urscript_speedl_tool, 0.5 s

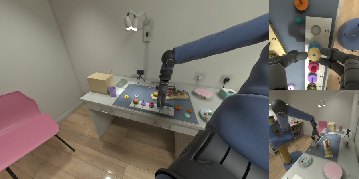R 203 465 554, 0 100 0, -31 0 -95, 31, tips 0 -29 159, 15 25 160, -15 25 160. Base. Head -37 31. Camera 534, 0 52 86, 100 0 0

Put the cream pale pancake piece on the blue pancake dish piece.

speedl(in_tool([0.002, 0.001, 0.030, 0.00, 0.00, 0.00]), a=5)
rq_move(228)
set_thumb([0.000, 0.000, 0.000])
set_index([0.000, 0.000, 0.000])
set_middle([0.000, 0.000, 0.000])
set_base([0.000, 0.000, 0.000])
set_head([0.00, 0.00])
